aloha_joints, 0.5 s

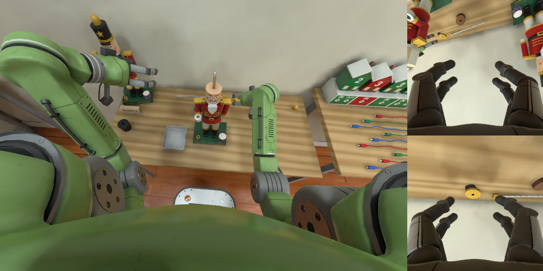R joints -3 -18 59 70 29 -89 -68, 608 -162 109, 59 7 -81, -12 99 0, 74, tips 18 -45 147, 18 45 147, -18 44 146, -18 -45 146. L joints 27 -34 90 97 97 -147 -51, 461 232 389, 70 -28 -66, 37 93 0, 73, tips 18 44 147, 18 -45 147, -18 -44 147, -18 44 146. Torso joints 632. Base. Camera 90 5 737, 43 3 -90, 8 -100 0
[0.468, -0.591, 1.579, 1.701, 1.692, -2.566, -0.892, 0.58, 0.018, 0.044, 0.147, 0.018, -0.045, 0.147, -0.018, -0.044, 0.147, -0.018, 0.044, 0.146, -0.044, -0.319, 1.034, 1.224, 0.509, -1.562, -1.187, 0.59, 0.018, -0.045, 0.147, 0.018, 0.045, 0.147, -0.018, 0.044, 0.146, -0.018, -0.045, 0.146, 0.632, 0.000, 0.000, 0.000]

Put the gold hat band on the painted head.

[0.466, -0.586, 1.576, 1.698, 1.689, -2.565, -0.893, 0.58, 0.018, 0.044, 0.147, 0.018, -0.045, 0.147, -0.018, -0.044, 0.147, -0.018, 0.044, 0.146, -0.044, -0.315, 1.032, 1.221, 0.509, -1.560, -1.188, 0.59, 0.018, -0.045, 0.146, 0.018, 0.045, 0.146, -0.018, 0.045, 0.146, -0.018, -0.045, 0.146, 0.632, 0.000, 0.000, 0.000]
